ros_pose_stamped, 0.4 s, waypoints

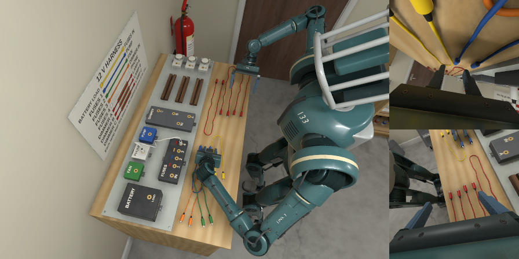R 305 -274 150, 4 62 -79, 100 -9 -2, 110. L 408 54 40, 0 -80 -61, 100 1 0, 42. Base. Camera 386 553 1019, 10 -52 -85, -98 -21 1
right_pose: {position: {x: 0.3053, y: -0.2743, z: 0.1499}, orientation: {x: -0.698, y: -0.637, z: -0.234, w: 0.229}}
right_gripper: {position: 0.1100}
left_pose: {position: {x: 0.4081, y: 0.0544, z: 0.0402}, orientation: {x: 0.632, y: 0.635, z: -0.313, w: 0.315}}
left_gripper: {position: 0.0423}
base: {forward: 0.0000, left: 0.0000, turn_left: 0.000}

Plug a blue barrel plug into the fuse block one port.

left_pose: {position: {x: 0.4090, y: 0.0453, z: 0.0145}, orientation: {x: 0.628, y: 0.626, z: -0.328, w: 0.325}}
base: {forward: 0.0001, left: -0.0001, turn_left: 0.000}
